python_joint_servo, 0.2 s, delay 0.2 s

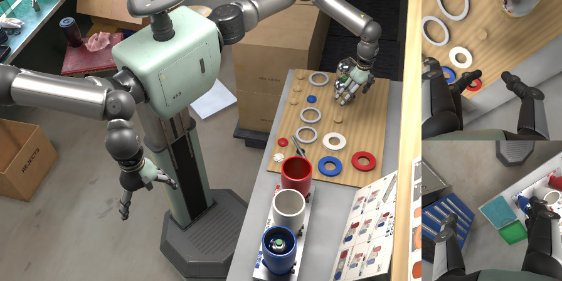R joints -2 135 22 124 -73 46 51, 386 -357 1365, -1 0 -100, 0 100 0, 126, tips 0 -75 145, 23 74 147, 0 74 147, -23 74 147. L joints 95 87 -121 80 -64 5 -22, 368 649 995, 0 0 -100, 28 96 0, 36, tips 0 27 145, 23 -96 135, 0 -26 147, -23 -103 129. Torso joints 921. Base. Camera 1028 -544 2300, -54 35 -76, 66 74 -12
right.servo_j([-0.031, 2.362, 0.379, 2.163, -1.282, 0.807, 0.886])
right.gripper.move(0.126)
right.move_thumb(0.000, -0.075, 0.145)
right.move_index(0.023, 0.074, 0.147)
right.move_middle(0.000, 0.074, 0.147)
right.move_ring(-0.023, 0.074, 0.147)
left.servo_j([1.661, 1.515, -2.120, 1.397, -1.116, 0.082, -0.385])
left.gripper.move(0.036)
left.move_thumb(0.000, 0.027, 0.145)
left.move_index(0.023, -0.096, 0.135)
left.move_middle(0.000, -0.026, 0.147)
left.move_ring(-0.023, -0.103, 0.129)
torso.move(0.921)
base.move(0.000, 0.000, 0.000)

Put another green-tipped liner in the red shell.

right.servo_j([-0.034, 2.358, 0.366, 2.152, -1.283, 0.801, 0.868])
left.servo_j([1.665, 1.517, -2.117, 1.410, -1.123, 0.072, -0.375])
left.move_thumb(0.000, 0.028, 0.145)
left.move_index(0.023, -0.100, 0.132)
left.move_middle(0.000, -0.027, 0.146)
left.move_ring(-0.023, -0.102, 0.129)
base.move(-0.021, 0.032, 0.145)
